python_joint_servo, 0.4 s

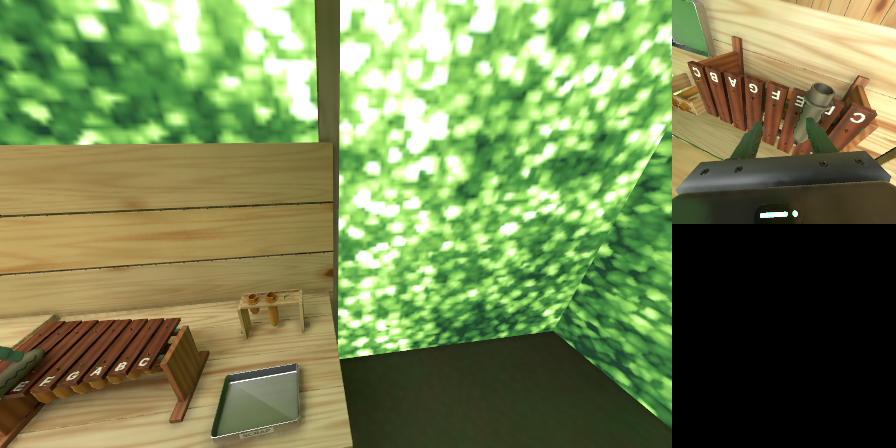R joints 2 51 54 -27 80 50, 689 -175 305, -8 -45 -89, 70 62 -37, 62. Torso joints 492. Base. Camera -140 -88 808, 27 -87 -41, -96 -30 0
arm.servo_j([0.028, 0.897, 0.941, -0.471, 1.400, 0.869])
arm.gripper.move(0.062)
torso.move(0.492)
base.move(0.000, 0.000, 0.000)

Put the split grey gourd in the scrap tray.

arm.servo_j([0.102, 0.935, 0.769, -0.220, 1.475, 0.895])
